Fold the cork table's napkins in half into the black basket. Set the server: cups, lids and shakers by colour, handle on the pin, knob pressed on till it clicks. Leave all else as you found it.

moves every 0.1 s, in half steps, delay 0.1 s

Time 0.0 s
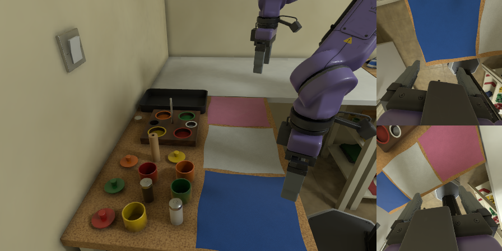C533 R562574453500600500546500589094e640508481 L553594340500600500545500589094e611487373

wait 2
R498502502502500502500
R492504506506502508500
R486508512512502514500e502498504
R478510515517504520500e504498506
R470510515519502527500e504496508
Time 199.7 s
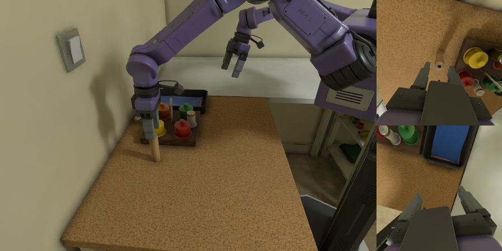C533 R541595497470595490468500595092e628537547 L471606402500600500511500599046e542506407

L500520500
L500528500
L500536500
L500538500
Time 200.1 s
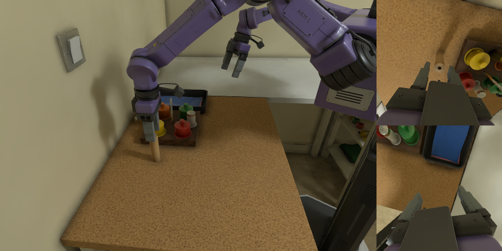C533 R541595497470595490468500595092e628537547 L471609402500600500511500599046e540508407

L502538500
L502536500
L502528500
L500522502
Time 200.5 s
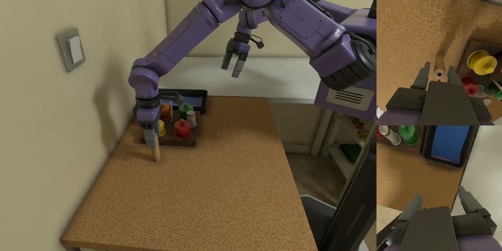C533 R541595497470595490468500595092e628537547 L471616402500600500511500599046e538511408

hold
hold
hold
L502500500500500500495
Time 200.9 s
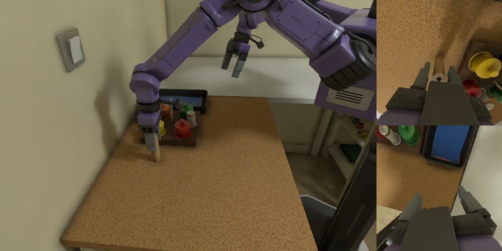C533 R541595497470595490468500595092e628537547 L471618402500600500511500599046e537512408

hold
L500500500500500500495
hold
L500500500500500500495
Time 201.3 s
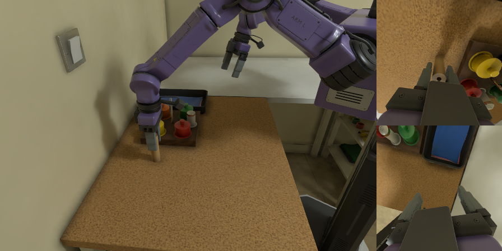C533 R541595497470595490468500595092e628537547 L471618402500600500511500599037e537512408

hold
L500500500500500500495
L500498500
L500498500500500500495
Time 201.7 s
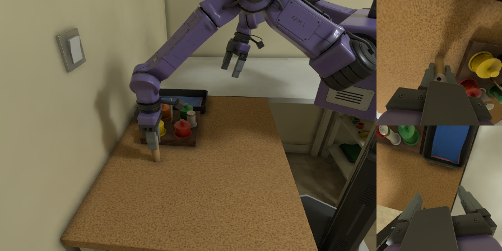C533 R541595497470595490468500595092e628537547 L471618402500600500511500599027e537512408

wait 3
L500500500500500500495
hold
hold
L502494500
L502484500
L500470500
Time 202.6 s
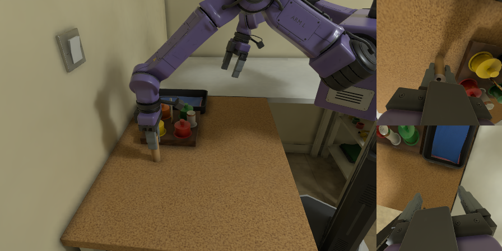C533 R541595497470595490468500595092e628537547 L471618402500600500511500599026e538512408

L500456500
L500444500
L502434502
L502426506
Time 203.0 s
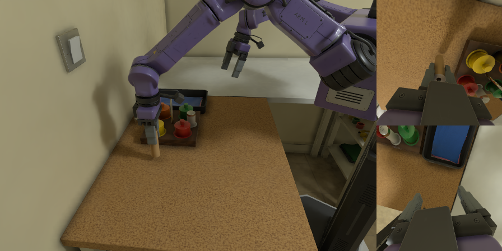C533 R541595497470595490468500595092e628537547 L471612402500600500511500599026e540509407

L504420510
L507414518
L509412524
L509412532
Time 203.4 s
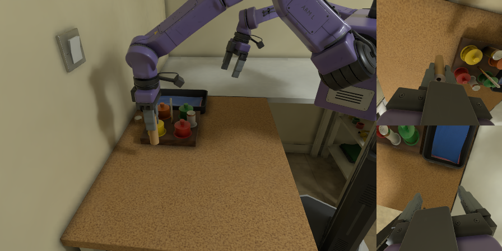C533 R541595497470595490468500595092e628537547 L471599404500600500511500599026e545503407

L511416538e537472521
L513426552e535476527
L518438564e535480529
L522448575
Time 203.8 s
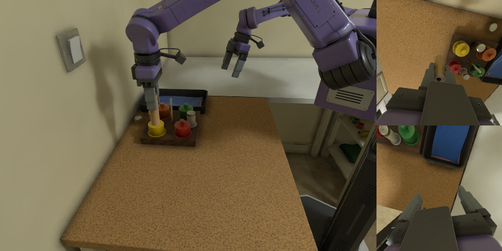C533 R541595497470595490468500595092e628537547 L473583411500600500511500599026e552497411

L524456581
L524462583
L522468583500500500500
L520476579
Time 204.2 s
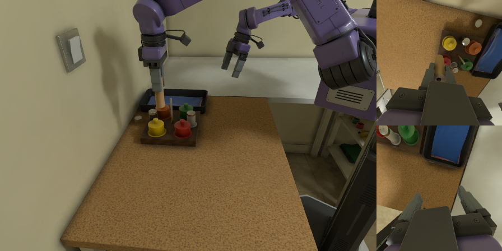C533 R541595497470595490468500595092e628537547 L477576424500600500511500599026e557495416

L520484575
L518492570
L516498564
L512500556
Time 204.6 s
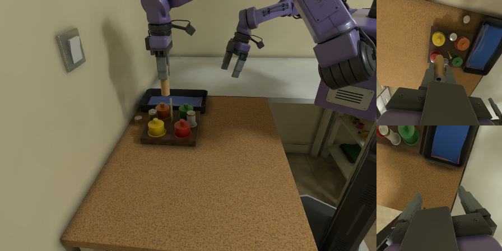C533 R541595497470595490468500595092e628537547 L480573436500600500511500599026e559496420

L511502550
L509502538
L507502526
L502500514
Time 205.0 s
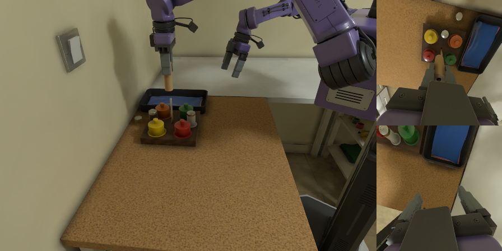C533 R541595497470595490468500595092e628537547 L482574445500600500511500599026e560497424

hold
hold
hold
L502504500
L502510502
